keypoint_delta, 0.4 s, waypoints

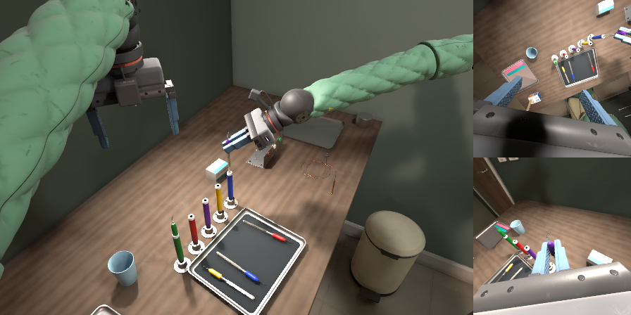R -32 501 659, -86 50 -12, -14 -1 99, 11. L -175 305 443, 0 100 0, 95 0 31, 110. Camera 731, -1 63 77, 100 2 0

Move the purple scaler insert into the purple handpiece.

R500467499499500511502500490 L500500500500500499500499499
